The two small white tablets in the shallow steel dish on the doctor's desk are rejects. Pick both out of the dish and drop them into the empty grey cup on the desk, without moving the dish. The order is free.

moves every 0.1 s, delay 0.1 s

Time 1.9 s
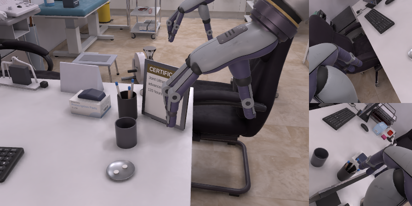C529 R530568474501600500400501504105t516488636i528615637m506616638r482616634 L523560349500600500600500495106t517512636i528385637m505384638r482384634

hold
Lm500501500
Lm500519500r501510502
Lm500542495r504541499
Lm500565476r506569479
Li500501500m500560461r505570459
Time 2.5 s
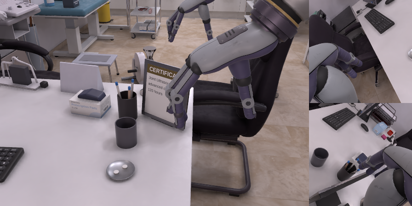C529 R530568474501600500400501504105t516488636i528615637m505616638r482616634 L523560349500600500600500495090t516512636i528385637m505426633r486423633

Lr503543463
hold
Lm500504494r500505490
Li500501500r500504491
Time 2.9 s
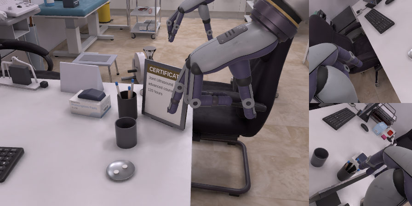C529 R530568474501600500400501504105t516488636i528615637m505616638r482616634 L523560349500600500600500495071t517512636i528386637m506463599r489467596

L498503502t500494501i499509501r500503493
L495507505500501500500t500489501i499514501
L491512509500502500500t500488501i499514501
L489516512500503500500t500488500i499512499
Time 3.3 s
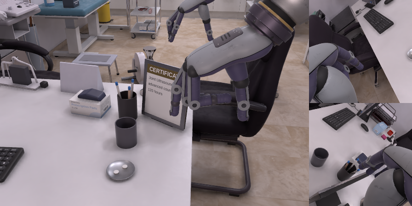C529 R530568474501600500400501504105t516488636i528615637m506616638r482616634 L521563351500600500600500494055t517502637i527399638m506464599r489469589

L485522516500503499500t500490499i499511491
L482525518500504499500t500490493i499511484
L481527520500504500500t500489485i499512478
L481528521500504500500t500487481i499511484
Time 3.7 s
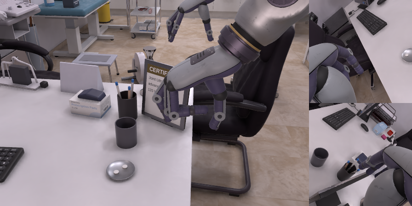C529 R530568474501600500400501504105t516488636i528615637m505616638r482616634 L513575360502600500599498488030t517486627i526416620m505464599r489470589

L480529522500504500500t500489485i499511491
L480528521500504500500t500489490i499510497
L480528520500504500500t500491494i500506499
L480529521500505500500t500491496i499506499
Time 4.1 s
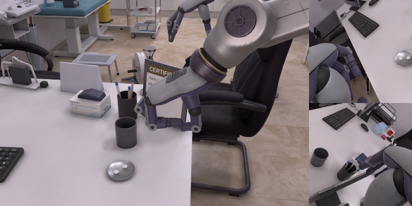C529 R530568474501600500400501504105t516488636i528615637m505616638r482616634 L506586368503600499598497482013t517474614i525426615m505464599r489470589

L480528521500504500500t500498499i500504498m500500499r500500499
L480528521500504500500t500493498i499510495m500502496r500501496
L480530521500504499500t500498500i500501500m500499500r500500499
L481529520500504500500t501496498i500503499m500500499r500500498
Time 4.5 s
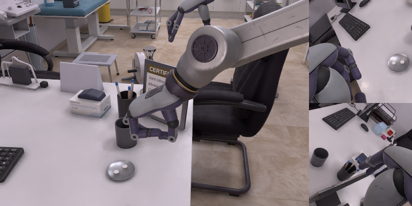C529 R530568474501600500400501504105t516488636i528615637m505616638r482616634 L497599377504600499597496476002t517467612i525434611m505465596r489470586

L481529520500504500500t500501501i500496503m500499502r500499502
L480529520500505500500t500501501
L480530521500505500500
L481530521500504500500
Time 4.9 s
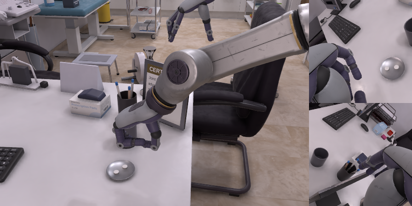C529 R530568474501600500400501504105t516488636i528615637m506616638r482616634 L488613387504600499595495469004t518468613i525430614m506464598r489469588

L481530520500504500500
L481530519500504500500
L481530519500504500500
L482531519500503500500
